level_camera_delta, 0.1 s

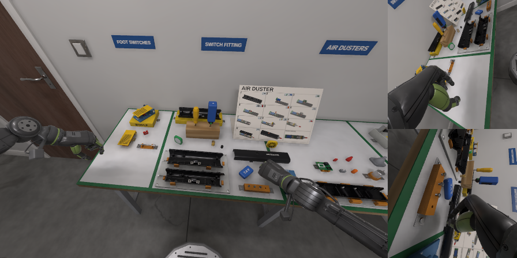R 336 597 335, 42 68 60, -82 0 57, 0, tips 15 41 124, 16 56 126, 7 44 68, -10 41 61, -21 40 55. L -410 496 350, 0 100 0, -81 0 -59, 18, tips 15 -24 124, 15 -70 125, 6 -43 74, -10 -40 66, -22 -39 60. Base. Camera 637, 0 70 71, 100 0 0

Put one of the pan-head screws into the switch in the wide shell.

R506506499503500498500t501506498i501495498m500500500r500500500l500500500 L500500500500500500501t500501500i500500500m500500500r500500500l500500500 B500500500
